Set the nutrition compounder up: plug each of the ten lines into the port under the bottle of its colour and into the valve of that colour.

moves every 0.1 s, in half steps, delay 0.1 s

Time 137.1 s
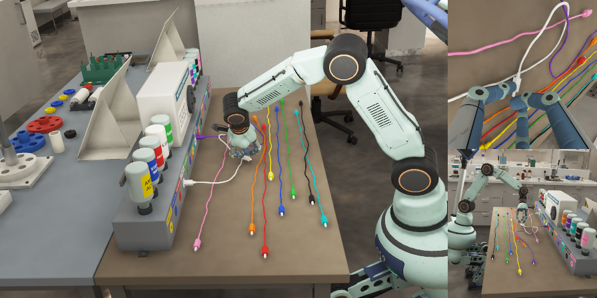C528 R504678587510585552577460550017t500481646i490494626m484509647e569586525

R500496503486474479500
R499494502486474479500
R499496502485472481500
R499498502483472482500
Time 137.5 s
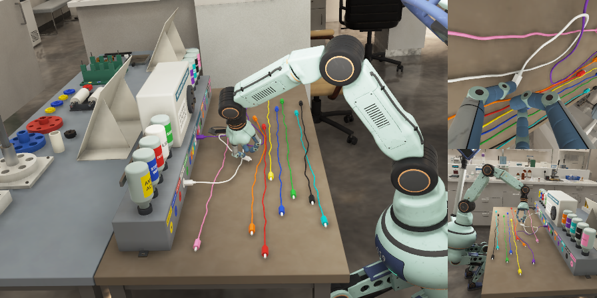C528 R504677587515588545558455568017t500481646i490494626m484509647e567587527

R500496503483472482500
R499496502483472482500
R499496502482470484500
R500498503482470484500
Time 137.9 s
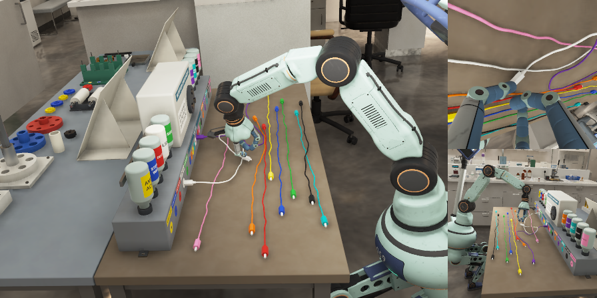C528 R504676587518591537536459584017t500481646i490494626m484509647e565588529

R500498503483472487500
R499498502481470488500
R499496504481470488500
R499496504480470490500
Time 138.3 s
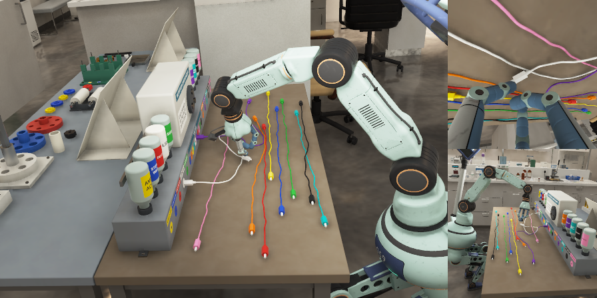C528 R504676588520594529512469594017t500481646i490494626m484509647e564590531

R500498503480470490500
R500498503480470490500
R500498503480470493500
R499498502481470495500
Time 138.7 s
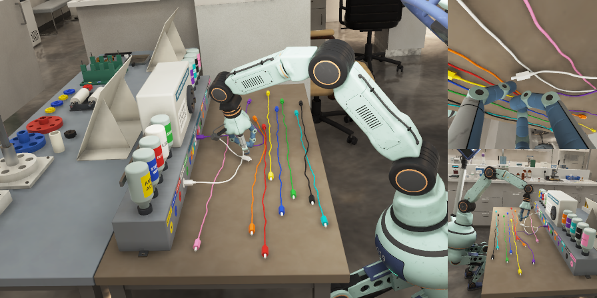C528 R504675588522596519488483598017t500481646i490494626m484509647e562591534

R500498503479468494500
R499498504479470494500
R499498504480470497500
R500498503480468500500
